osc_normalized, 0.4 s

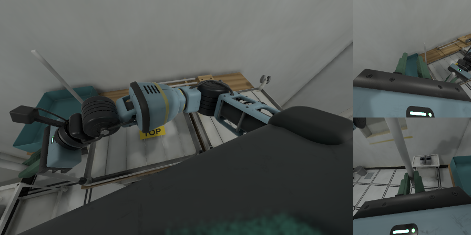R 352 259 236, -8 93 -36, 100 9 0, 12. L 398 408 557, 87 -37 -34, -49 -75 -43, 26. Base. Head -23 54. Camera 161 -28 524, 54 -23 -81, -39 -92 0

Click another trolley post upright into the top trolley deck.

[-0.002, -0.002, -0.164, 0.000, 0.000, 0.000, 0.99, 0.000, 0.000, 0.000, 0.000, 0.000, 0.000, 0.53, 0.000, 0.000, 0.000, 0.000, 0.000]
